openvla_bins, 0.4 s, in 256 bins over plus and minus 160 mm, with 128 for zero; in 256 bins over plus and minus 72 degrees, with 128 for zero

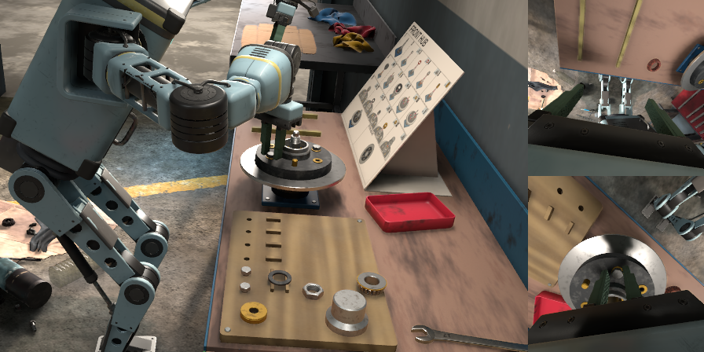R 17 -55 1349, -8 89 45, -77 -34 54, 24. L 25 -360 1721, -30 94 16, 8 19 -98, 110. Base. Camera 654, 7 -89 -45

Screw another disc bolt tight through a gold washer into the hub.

127 120 100 129 109 118 73 128 128 128 128 128 128 255 128 128 128
